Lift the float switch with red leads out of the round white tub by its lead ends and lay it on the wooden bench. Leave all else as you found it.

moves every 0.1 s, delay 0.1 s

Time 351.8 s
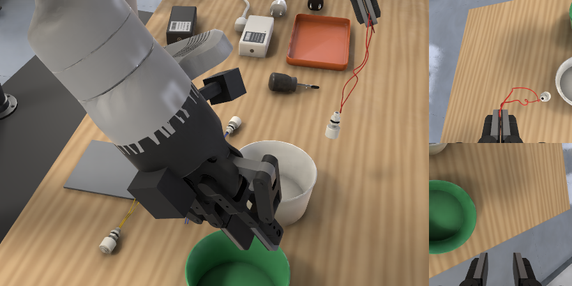C542 R511596318553584492575448459026e403485336 L551581388537580454412546509001e477492484

L513536516504506494500
R499500500 L512535520504504496500
L512533522504503496500
L512530525504502496500
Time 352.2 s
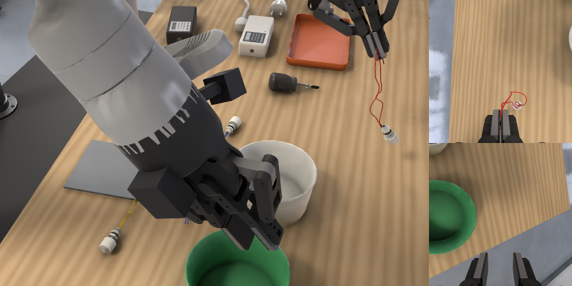C542 R511596318553584492575448459026e403485336 L558597396540580456417553521001e482494483

L513528528504501497500
L513527530503501497500
L512528531503500497500
L513528532503499498500
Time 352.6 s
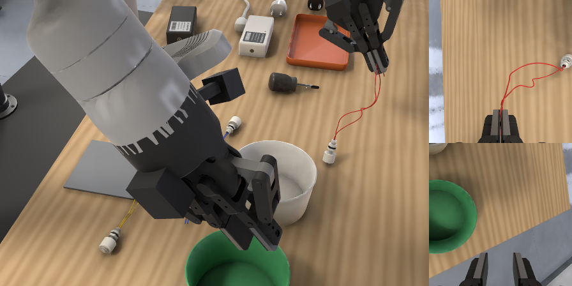C542 R511596318553584492575448459026e403485336 L563609407543581460420555525001e486495484

L513528531504500498500
L514529531504500498500
L512528529503500498500
L512526529503499498500
